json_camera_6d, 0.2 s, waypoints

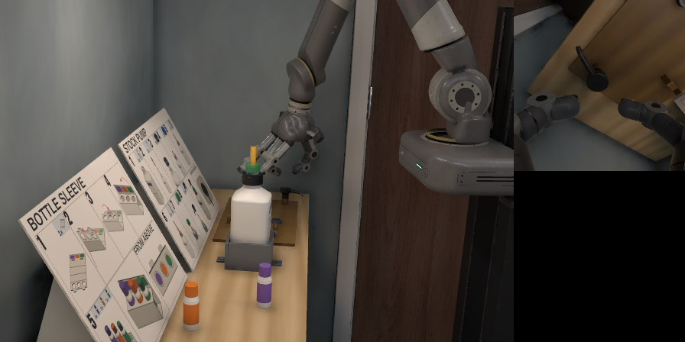R 78 6 1794, -16 91 38, -82 9 -57, 39, tips 0 -33 158, 30 124 157, 0 30 160, -30 124 157. Camera 575, 3 -96 -27
{"arm": {"position": [0.078, 0.006, 1.794], "rotation": [0.554, 0.402, -0.729, -0.817, 0.095, -0.568], "gripper": 0.039, "thumb": [0.000, -0.033, 0.158], "index": [0.030, 0.124, 0.157], "middle": [0.000, 0.030, 0.160], "ring": [-0.030, 0.124, 0.157]}}

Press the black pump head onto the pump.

{"arm": {"position": [0.078, 0.009, 1.795], "rotation": [0.553, 0.403, -0.729, -0.817, 0.094, -0.568], "gripper": 0.040, "thumb": [0.000, -0.033, 0.158], "index": [0.030, 0.124, 0.157], "middle": [0.000, 0.030, 0.160], "ring": [-0.030, 0.124, 0.158]}}
